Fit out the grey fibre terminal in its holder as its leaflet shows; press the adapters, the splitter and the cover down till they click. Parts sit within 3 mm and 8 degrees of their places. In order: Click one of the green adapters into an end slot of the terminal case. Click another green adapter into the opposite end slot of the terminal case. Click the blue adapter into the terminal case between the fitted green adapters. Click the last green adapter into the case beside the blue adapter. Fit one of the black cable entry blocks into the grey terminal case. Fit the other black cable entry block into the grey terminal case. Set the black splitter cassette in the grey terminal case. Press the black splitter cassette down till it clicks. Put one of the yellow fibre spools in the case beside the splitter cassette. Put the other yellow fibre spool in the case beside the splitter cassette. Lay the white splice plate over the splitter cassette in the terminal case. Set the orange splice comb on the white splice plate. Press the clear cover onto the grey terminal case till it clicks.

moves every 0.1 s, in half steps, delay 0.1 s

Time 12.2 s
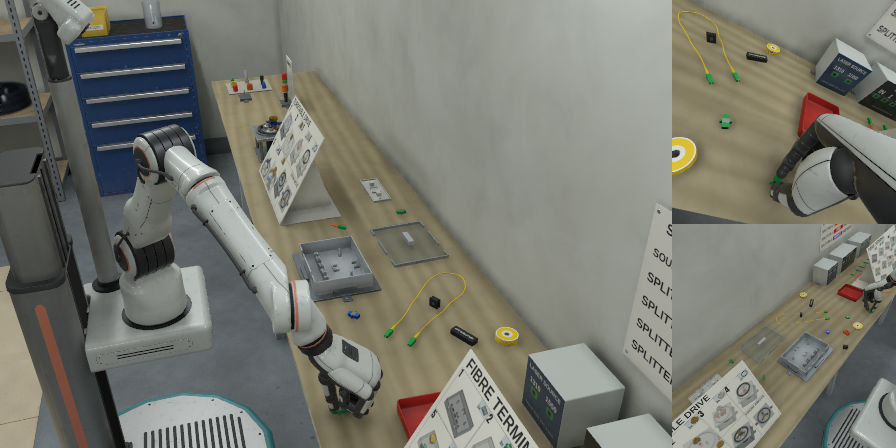C529 R495732485481598510598519501000t522552677i523582678m509562601r486557589l470556581e413622544

Rm500500496r500501497l500501497
R496500502
R496488504m500501497r500502498
R495468506
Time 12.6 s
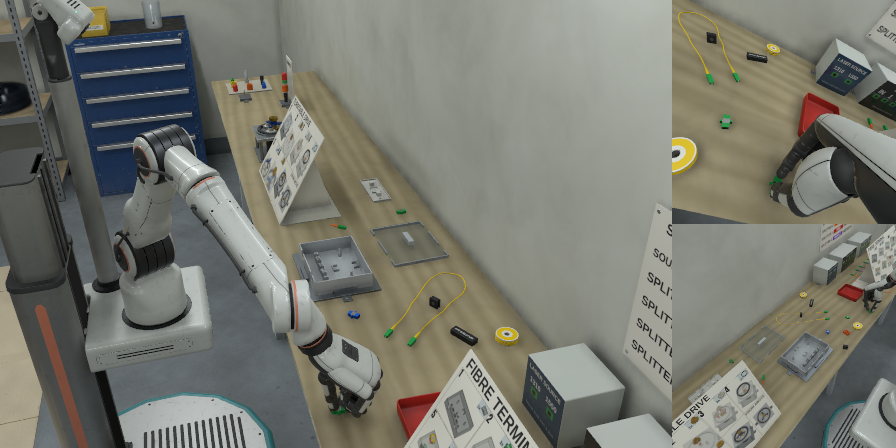C529 R495732485481598510598519501000t521552677i522583678m509562596r486558585l470557577e413622544

R497446514
R498438542500498500500
R496444572
R495460590502496502500
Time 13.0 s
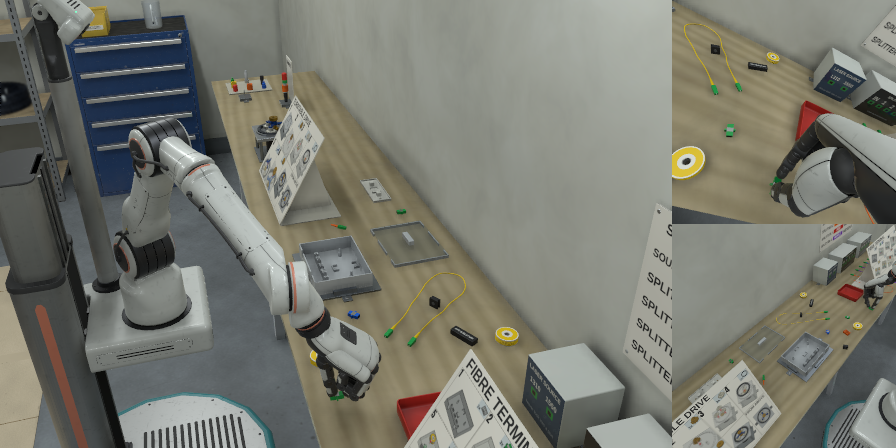C529 R494723489481598510598519502000t520553677i522582678m509563594r486559584l470557576e409618549

R494474600t503507498i501495498r499500499
R493484606504496502500
R493490608504496502500
R493494606504496502500
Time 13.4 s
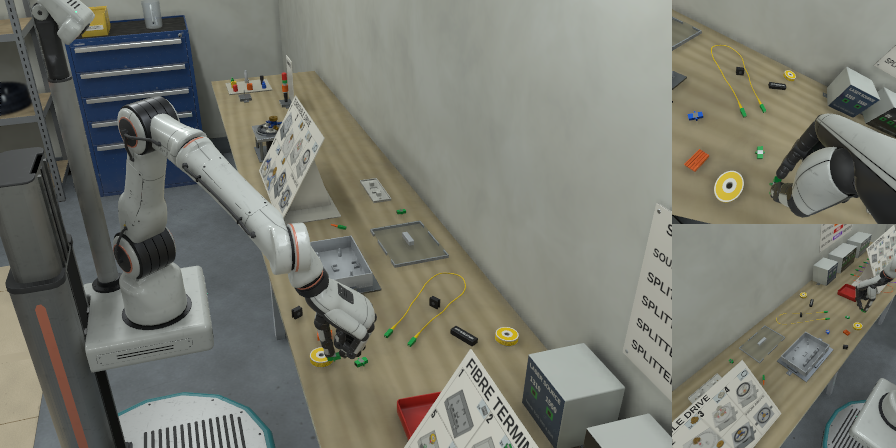C529 R493717507480597510598520504000t520552677i523582678m509563594r486559584l470557576e402612561

R493496606502496502500
R493498604504496502500
R493500606504496500500
R493500606504496500500
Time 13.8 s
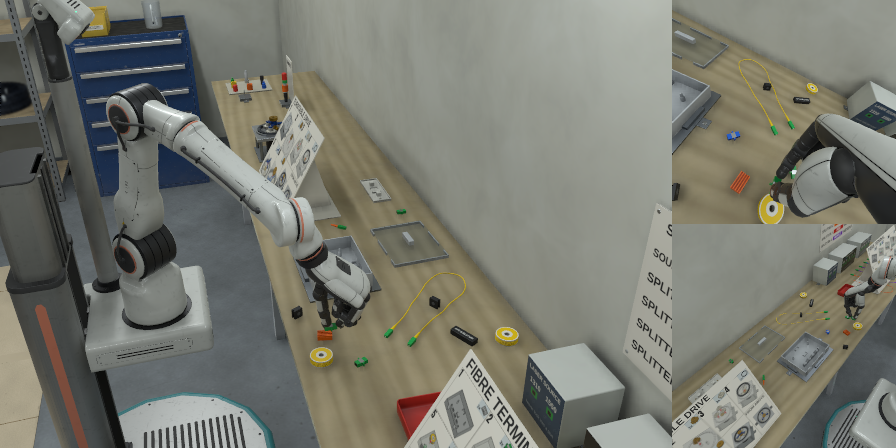C529 R492716531478597510597521507000t521552677i523582678m509563594r486559584l469557576e394609571

R493498604504496500500
R495500606504496502500
R495500604
R493500604504496500500
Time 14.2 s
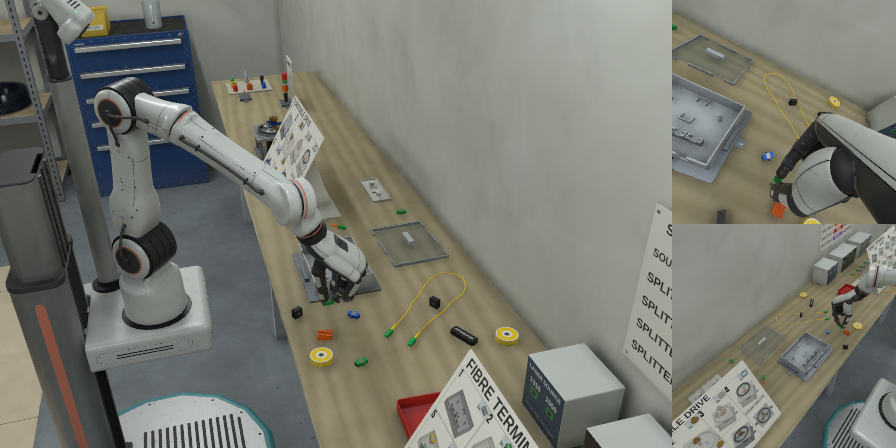C529 R490716557477597511597522511000t521552677i523582678m509563594r486559584l469557576e386607578

R493498606504496500500
R493500604504496500500
R493502602
R494506596504498500500
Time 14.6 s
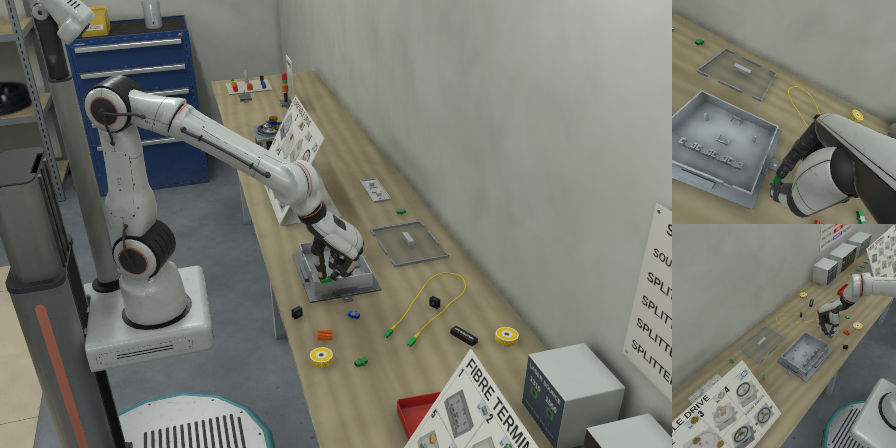C529 R489716580476596511596523514000t521552677i523582678m509563594r486559584l469557576e380607580

R495510584504498500500
R497518552504498500500
R498522524
R500514504
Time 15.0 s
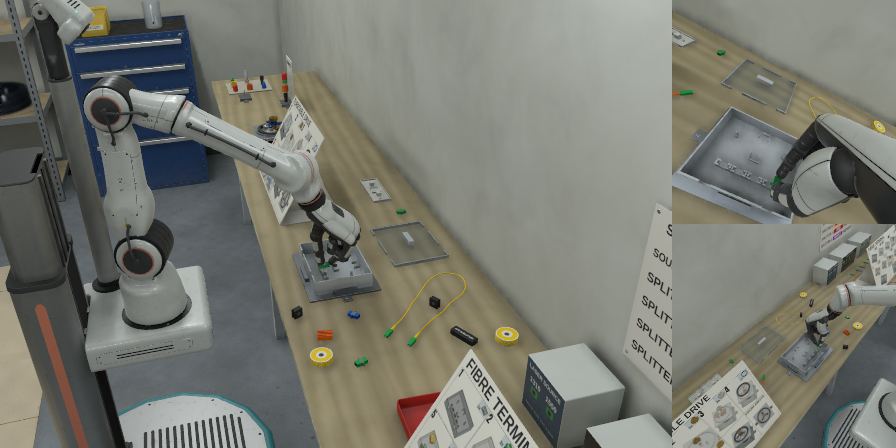C529 R488719598474596511596524515000t521552677i523582678m509563594r486559584l469557576e379607580

R500504500
R500500498
hold
hold
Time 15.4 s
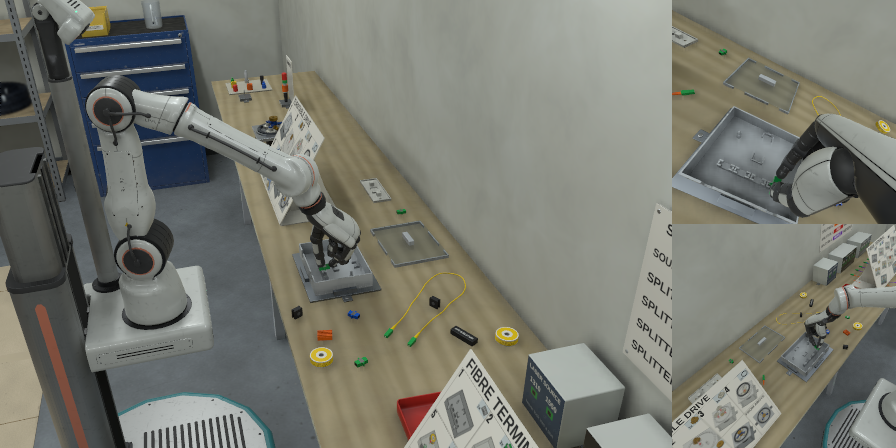C529 R488720598475596512596523516000t521552677i523582678m509563594r486559584l469557576e380607580

hold
R500500498
hold
hold
hold
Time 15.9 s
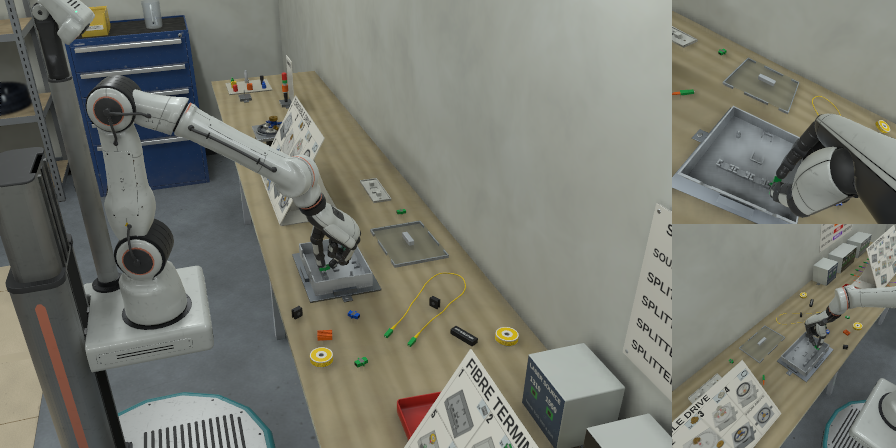C529 R488721598475596512596523516000t521552677i523582678m509563594r486559584l469557576e380607580

R502506498500502502500
R502514498500504504500
R502516498500502504500
R502512498
R500512498
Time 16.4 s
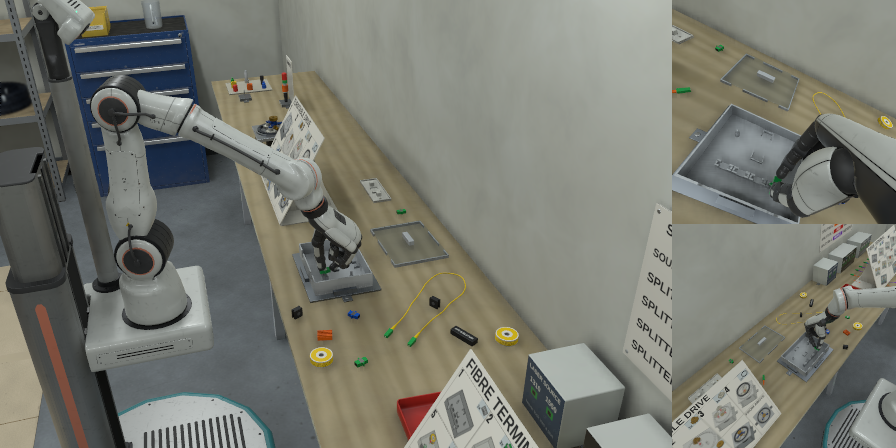C529 R488723598473595513596525514000t521552677i523582678m509563594r486559584l469557576e383607580

R500512500
R500516500500500504500
R502522500499498510500
R506522501498498516500
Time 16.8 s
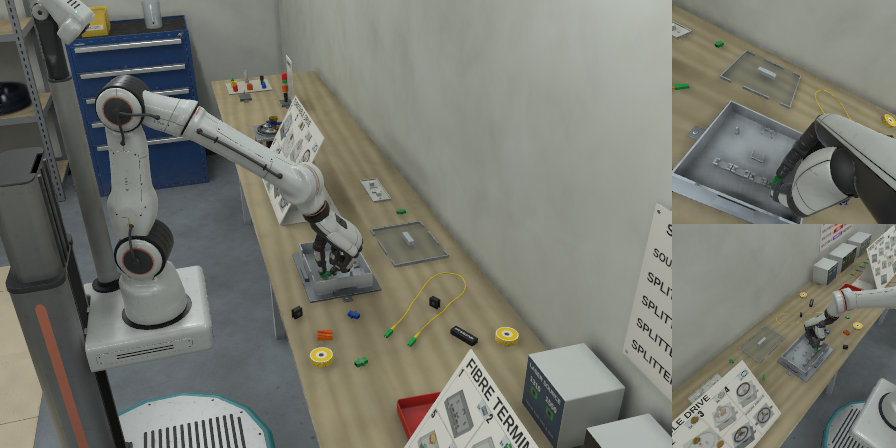C529 R489726598471595512595527514000t521552677i523582678m509563594r486559584l469557576e386607580

R504526500498498520500
R502526500498496518500
R500524500499496514500t500511498i500498500
hold
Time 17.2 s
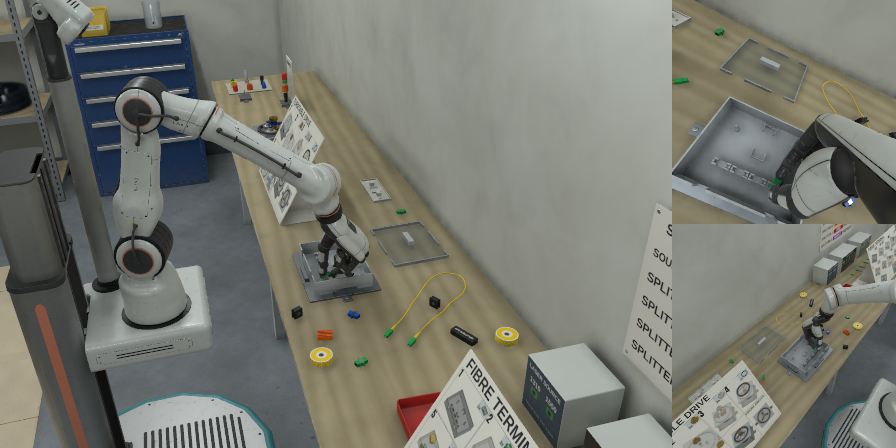C529 R490728598459591511591539516000t522549678i523578677m509563594r486559584l469557576e396608580

R494520501498500502500
hold
hold
R492514499t500511497
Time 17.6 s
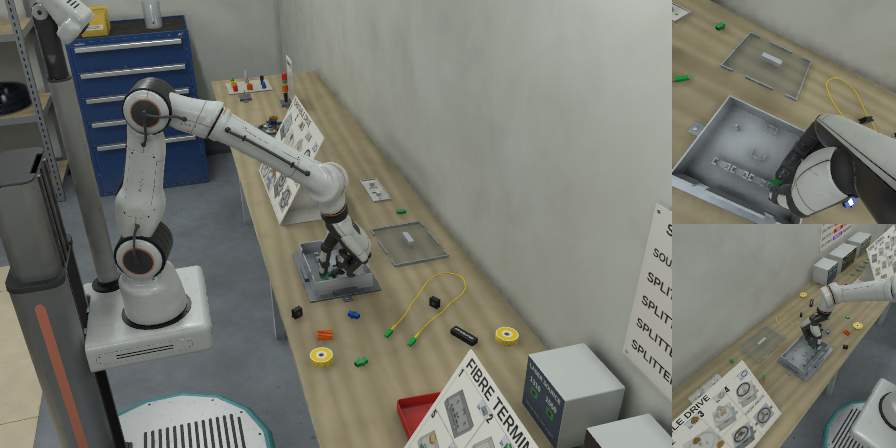C529 R490728598456589510589543516001t522548678i523578677m509563594r486559584l469557576e399609580

R492506499t499505498i499504501m500500503r500500502l501500502
R494496499t499494499i498513501m500499507r500501505l500500504
R496484502t499485499i498518500m500501506r500499506l500499505
R503460512500500496500t500483499i499516500m500502505r500500505l500500504
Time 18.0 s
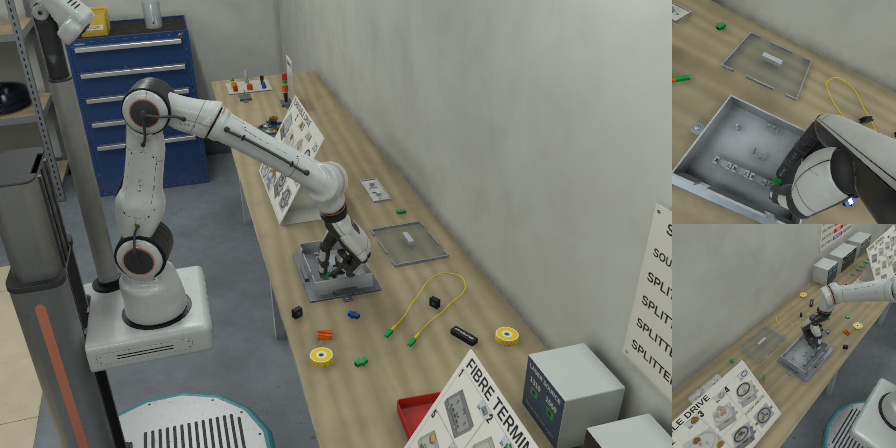C529 R490727598456589509589543516002t522549677i522583678m509562598r486559586l469557578e398609580

R513442530501498494500t500491500m500500503
R528450559499498492500i500503500m499500502r500500503l501500502
R539470585499498492500m499499502r500499502
R544486597499496490500m500499502
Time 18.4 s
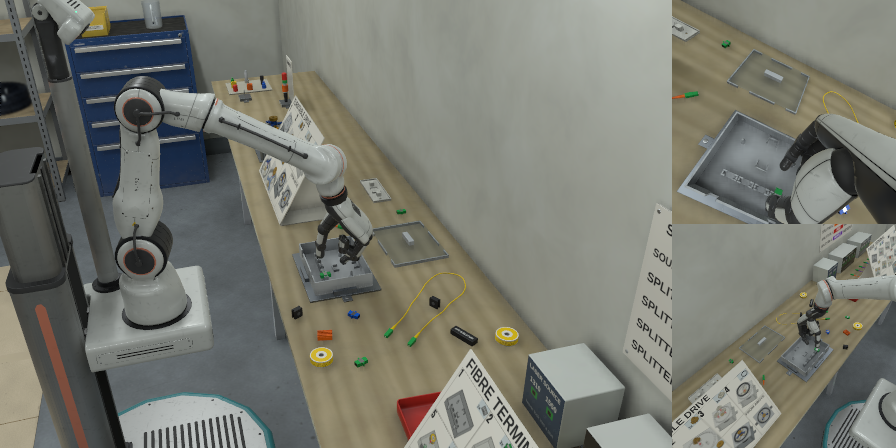C529 R493718605460591509591539516026t521534677i522599678m509563603r486559592l469557583e395608581

R546490599499496488500r500499501l501499501
R546494599499496486500m500499501
R544498597499498486500
R544498597501498486500
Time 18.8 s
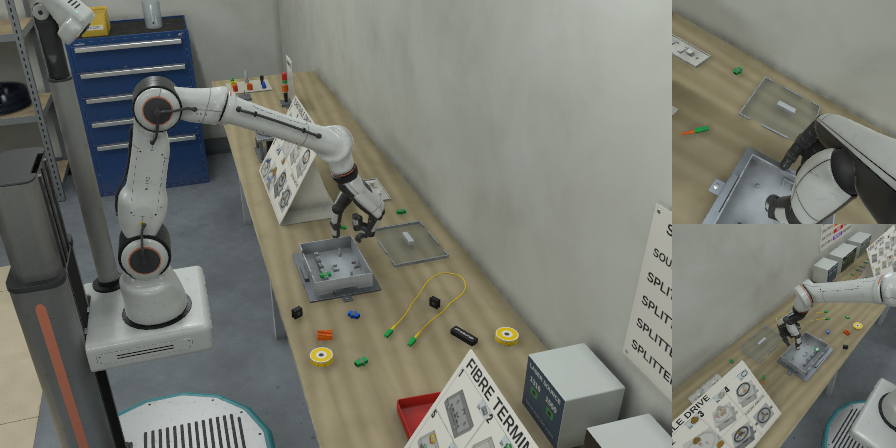C529 R504716627466594506593532519025t521534677i522599678m509562605r486558594l470556584e402610586

R546498597501498486500
R546500599501498486500
R544500597501496486500
R546500597501496486500
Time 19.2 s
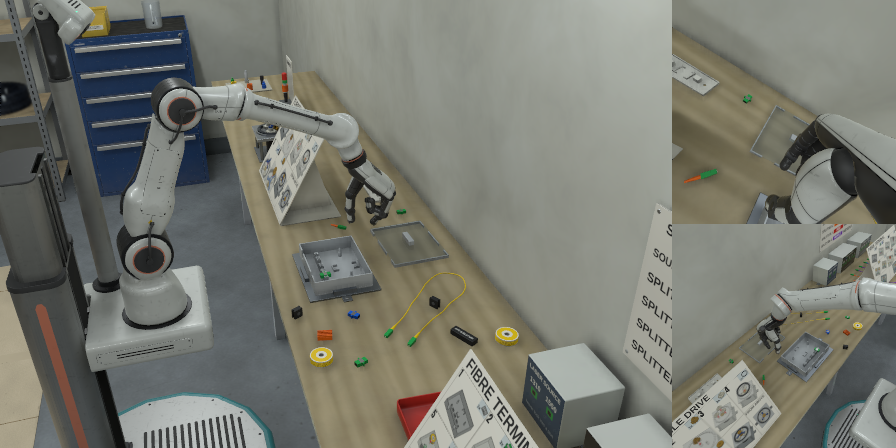C529 R514716648475597504595524520025t521534677i522599678m509562605r486557594l470555584e411614594

R546502597501498486500
R546506599502498484500
R546510597502498484500
R543516591501496486500
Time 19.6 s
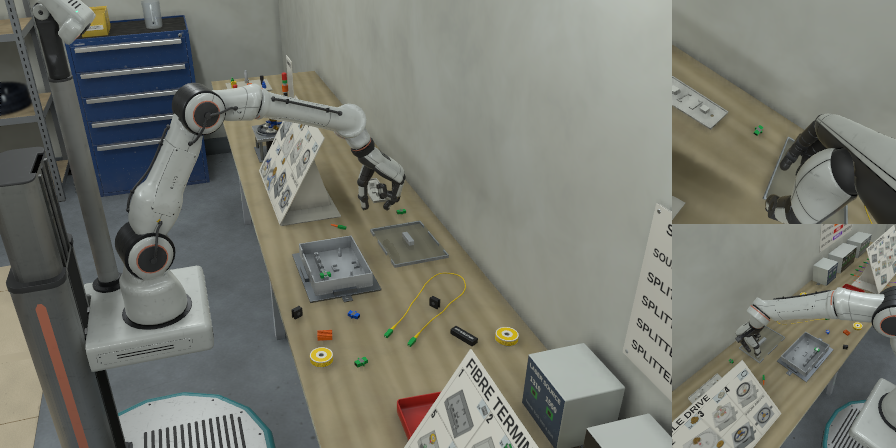C529 R525716670483599503596516523025t521534677i522599678m509562605r486557594l470555584e420620604

R538522578501498488500
R528522557501498490500
R515516532503498492500
R507508513
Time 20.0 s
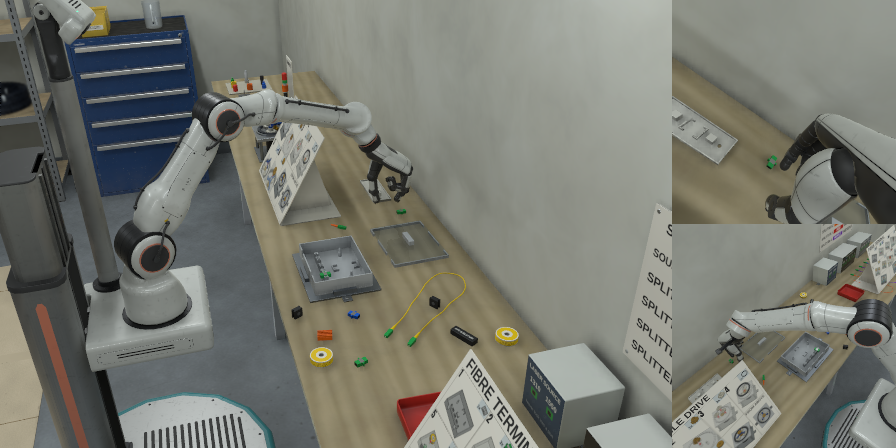C529 R533721688490600502597509525025t521534677i522599678m509562605r486557594l470555584e427629614

hold
hold
hold
hold
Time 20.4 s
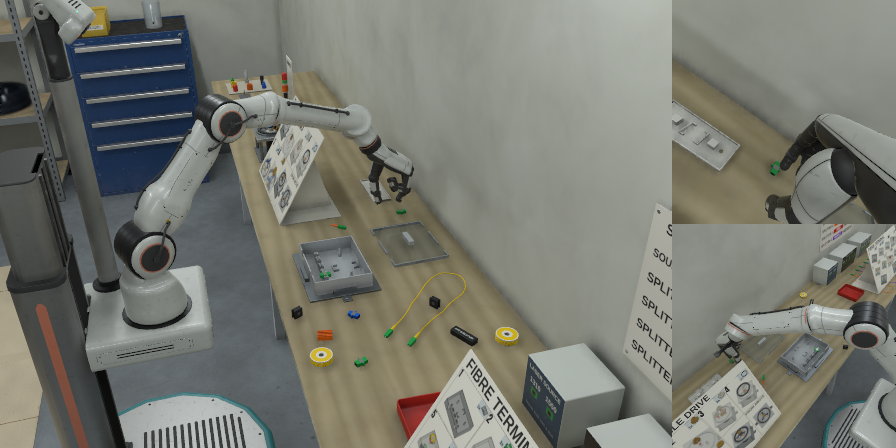C529 R534722690492600503597507525025t521534677i522599678m509562605r486557594l470555584e428630615

hold
R498496496
R499496494
hold
hold
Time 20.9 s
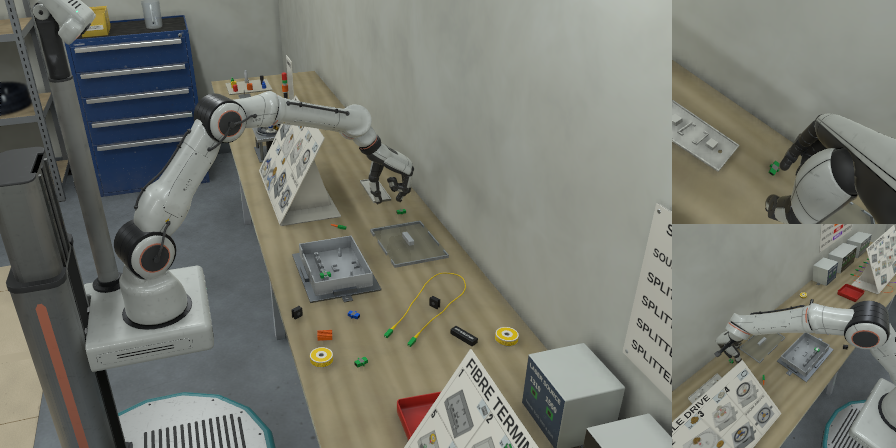C529 R535722689492600503597506525025t521534677i522599678m509562605r486557594l470555584e428629615

hold
R506510505
R511524509
R509532507
R502530502
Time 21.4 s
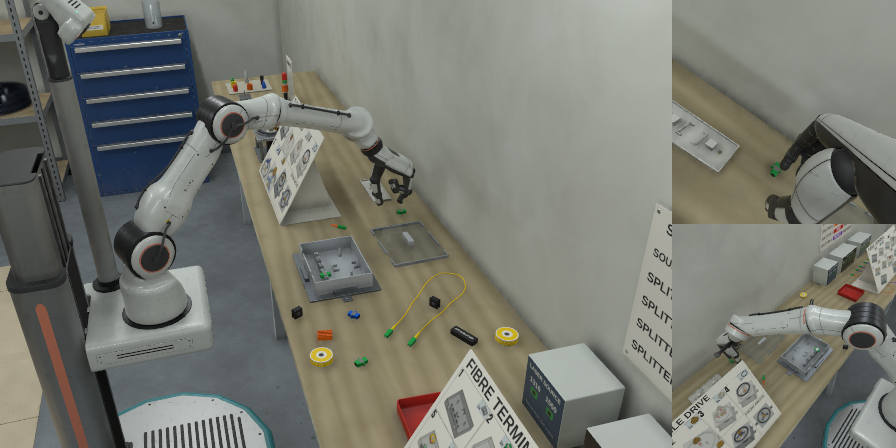C529 R536725690492600503597507525025t521534677i522599678m509562605r486557594l470555584e429631616

R500522500
R498516498
hold
hold
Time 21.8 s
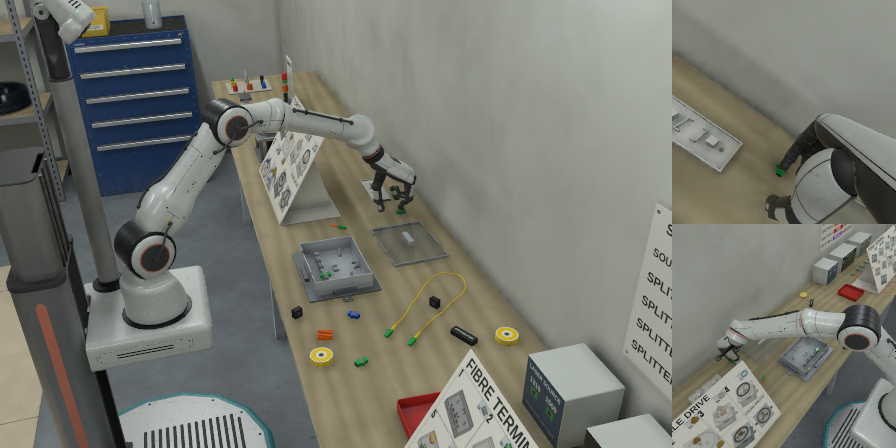C529 R537730691493600503597506525025t521534677i522598678m509562605r486557594l470555584e431633617

R492504485
R485504474
R479504466i499500501
R478504463
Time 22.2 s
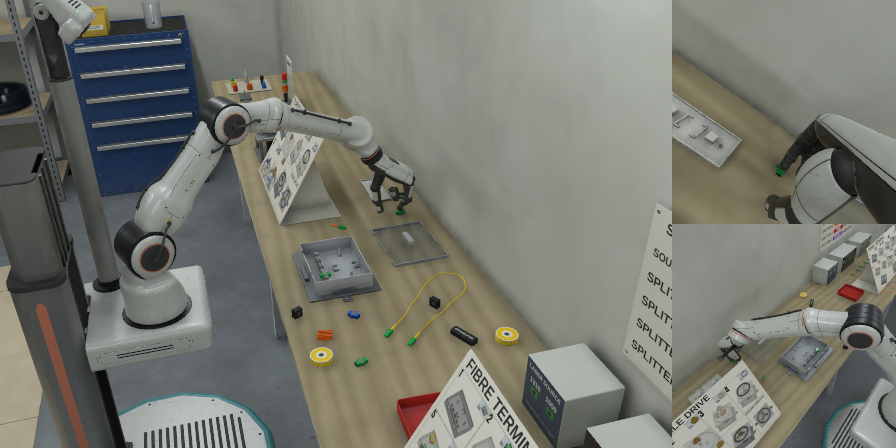C529 R535730689493600504597506525025t521534677i522599678m509562605r486557594l470555584e429631616

R476504463
R476506461i499499500
R479506466
R483506470
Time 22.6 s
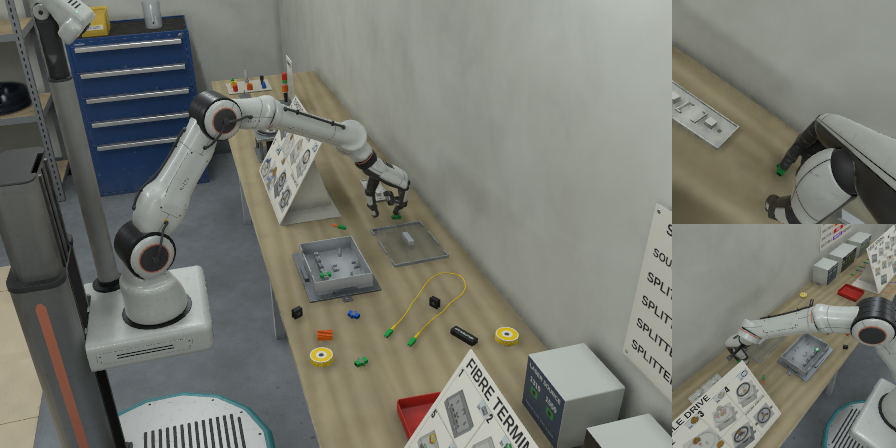C529 R531730682494600504597505525025t521534677i521600679m509562605r486557594l470555584e425626611

R488506481
hold
Ri499498500
hold
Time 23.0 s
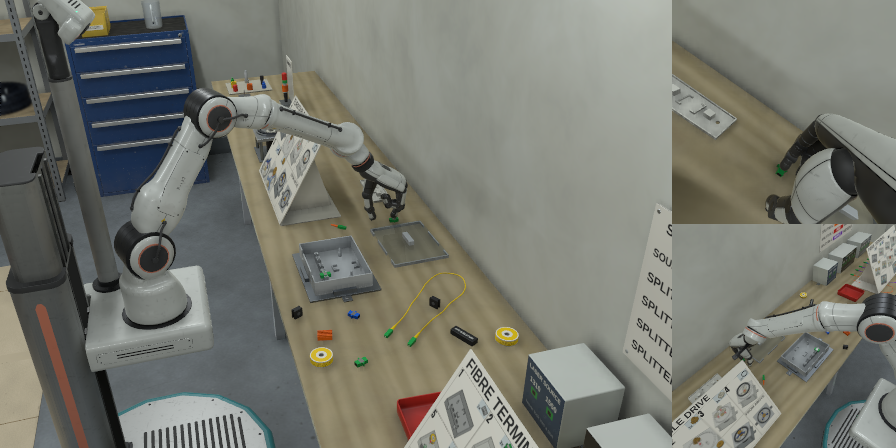C529 R529730678494600504597505525025t521534677i521599678m509562605r486557594l470555584e423624609

R496504496t500504500i500495500
R496494496t500509500i501490500
R498482496498502502500t500505500i500496499
R510472497499506506500t501505499i501493498m500500499r500500499l500500499
R522472498501510512500t501509498i501490498m500500496r500500496l500501497
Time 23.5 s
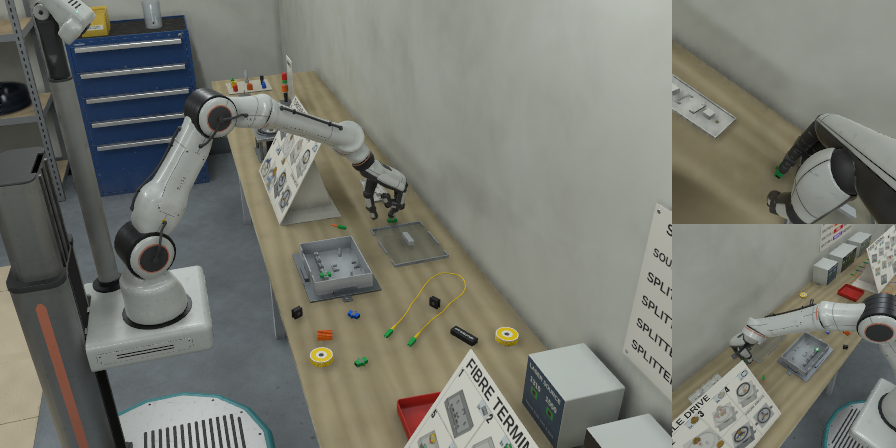C529 R529729678493600503597506525015t521541677i522592678m509562605r486557594l470555584e423624609

R532480497502512516500t500501500i500500501m500500501r500500501l500500501
R532484497504512517500t499501501i499499501m500500502r500500502
R526486497503510512500t499498501i499502501
R514490497501506506500t500504499i501494499m499500499r500500499l501500499
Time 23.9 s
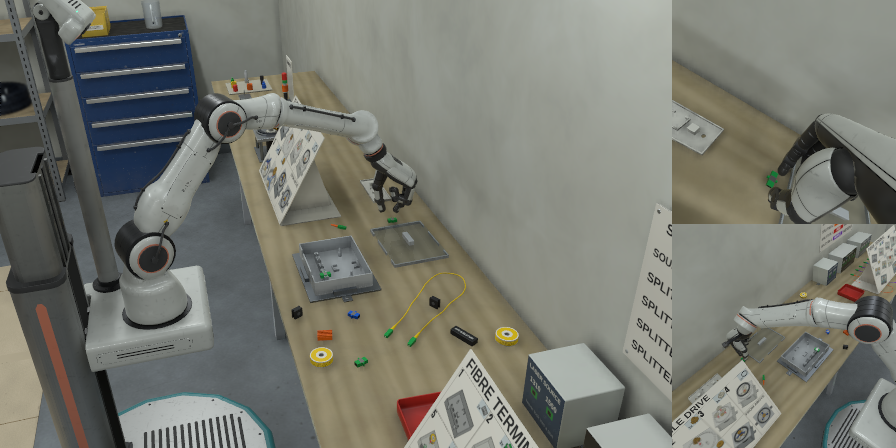C529 R535724678482598506597516517009t522544677i522589678m509561605r486557594l470555584e430629611

R504496498t500503500i501498500m499500500r500499500l501500500
Rt500504499i501496499r500500499l500500499
R500498498500500500500t500507498i501493498m500500497r500501496l500501497
Rt500499500i500501500m500500501r500500501l500500501
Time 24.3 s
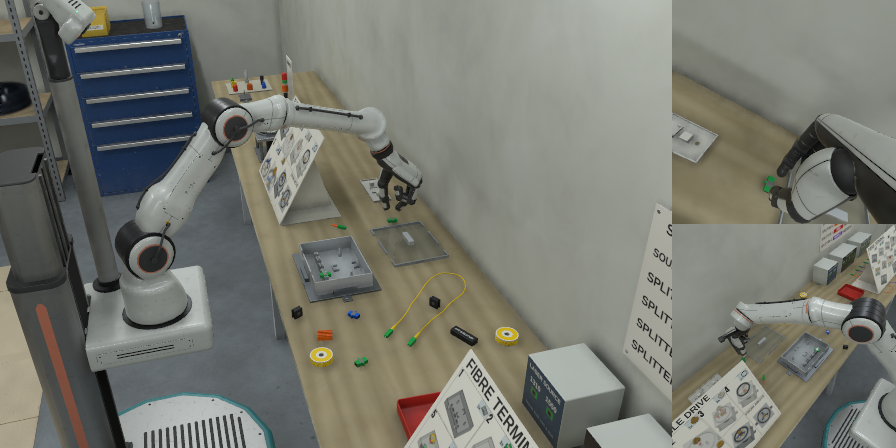C529 R537723678480598507597519514005t522547676i523585678m508561605r486557594l470555584e432631612

R498498496i499504501r500500502
hold
R500498498
R502506502
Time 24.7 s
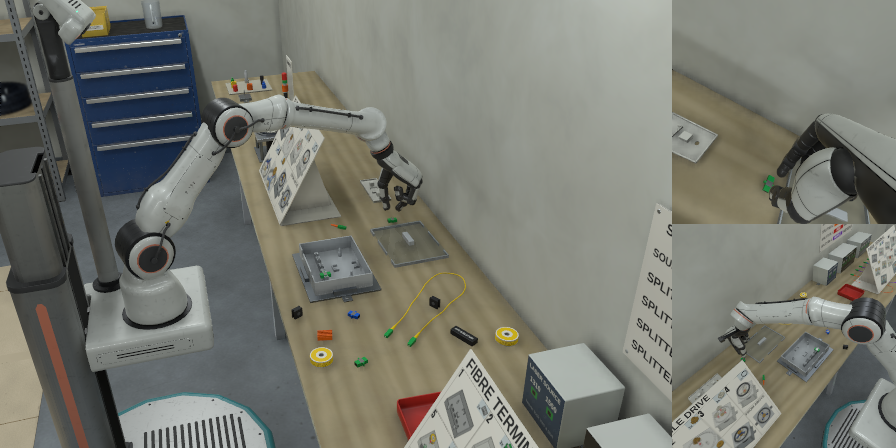C529 R537723678480598507597519514005t521547676i523585678m508561606r486557594l470555585e432631612

R506518505500502500500
R506526503
R502526500
R500524500
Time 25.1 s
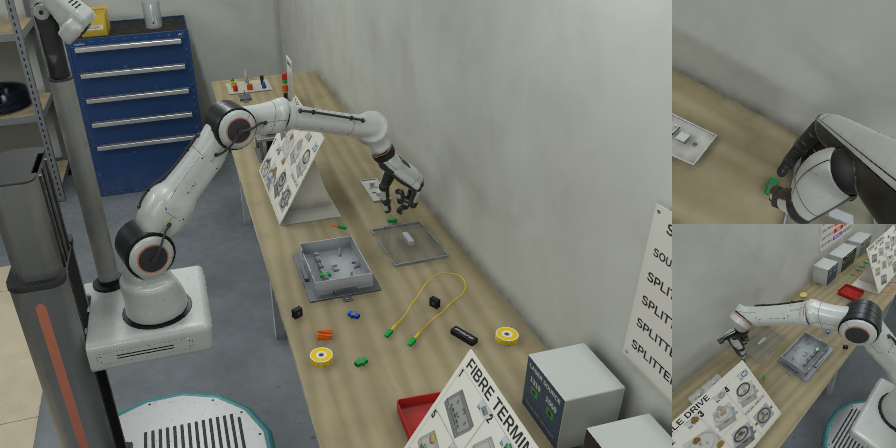C529 R538726679479598507597520513005t521547676i523585678m508562606r486557594l470555585e434633613

R498518500
R498512498
R498508498
R498504498
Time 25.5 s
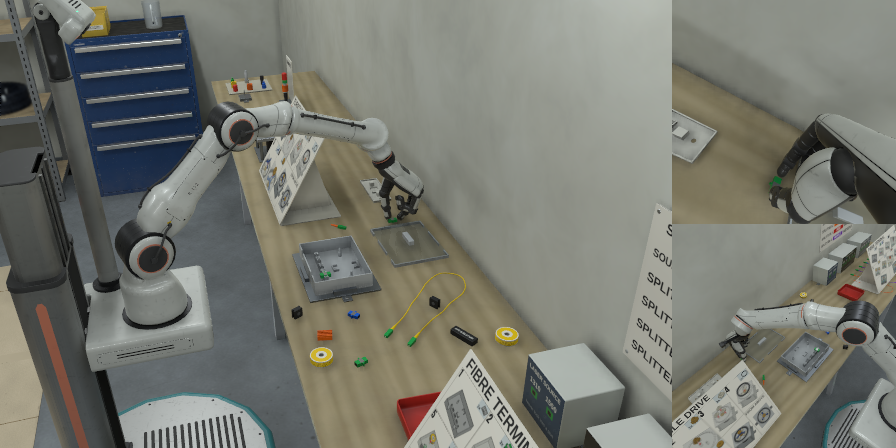C529 R538732679479598507597520513005t521547676i523585678m508562606r486557594l470555585e435634614

hold
hold
Rt500504500i500497500
hold
Rt500504500i501497500
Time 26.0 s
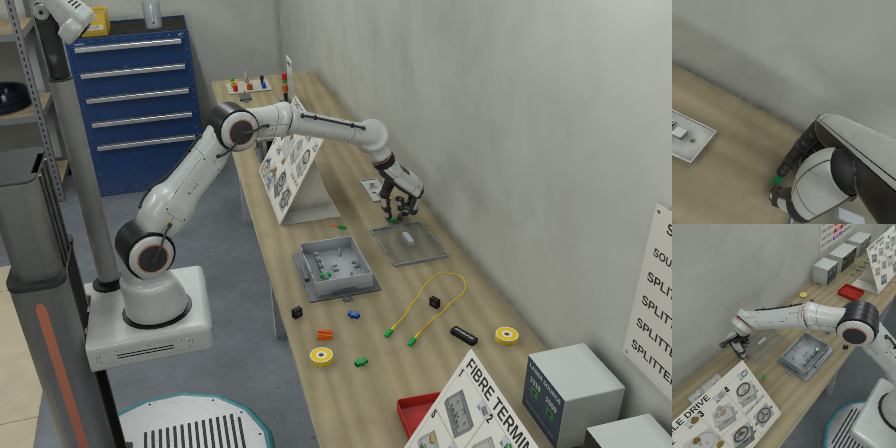C529 R538732679480598507597519513003t522549676i523584678m508561606r486557594l470555585e435634614

Rt500504500i500501500
Rt500504500i499502500
Rt500505500
Rt500505500
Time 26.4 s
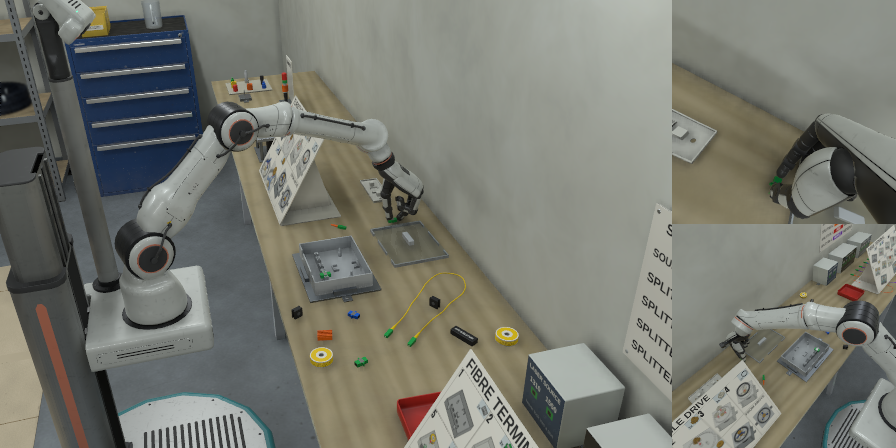C529 R538732679480598507597519513000t521552677i523584678m508562606r486557594l470555585e435634614

Rt500506499
Rt500507499
Rt500504499i500498500m500500499r500500499l501500499
Rt501505498i501494498m501500496r500500496l501501497
Rm501499495l501500496
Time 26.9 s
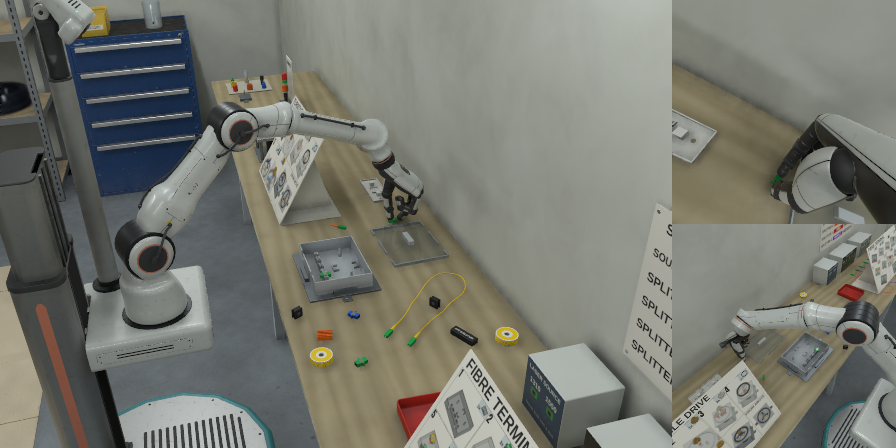C529 R538732679480598507597519513000t521555677i522585678m508562606r486557594l470555585e435634614

Rt501507498m500500495r500500496l501500496
Ri500495499m500500495r500500496l500501496
hold
Rm500500496r500501496l500501497
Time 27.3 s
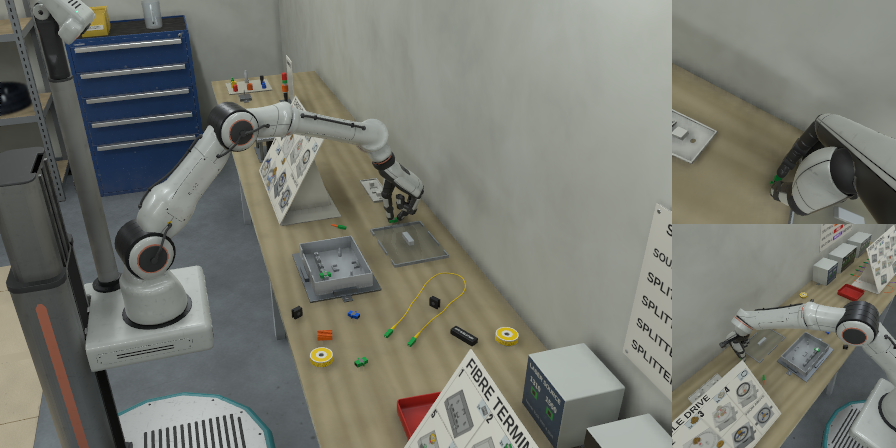C529 R538732679480598507597519513000t521554677i522584678m509562599r486557588l470556579e435634614

hold
R498498496m500501497r499501498l500501498
R498488496
R496470496
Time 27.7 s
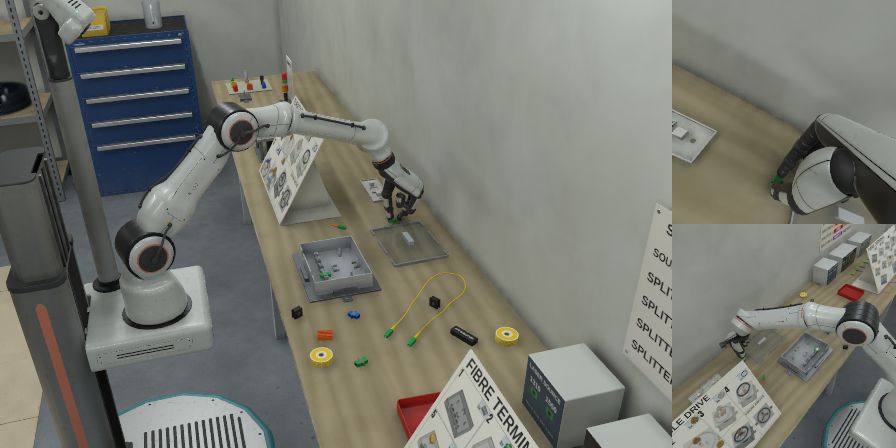C529 R538732679480598507597519513000t521554677i522584678m509562596r486558585l470557577e435634614

R495450493
R480442478502500500500
R457444453r500501499
R438454435502500502500
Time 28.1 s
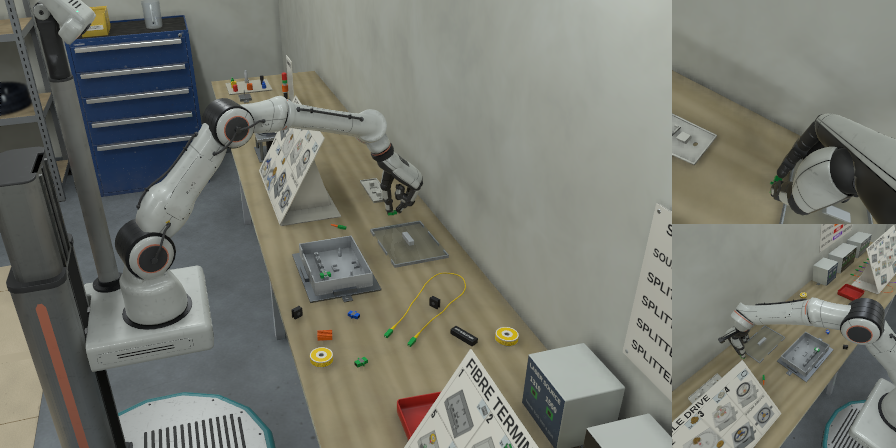C529 R536723677480598508597519513000t521554677i522584678m509563595r486558584l469558576e431630611

R429468426
R428482422502498504500
R428490422
R428494422502498504500
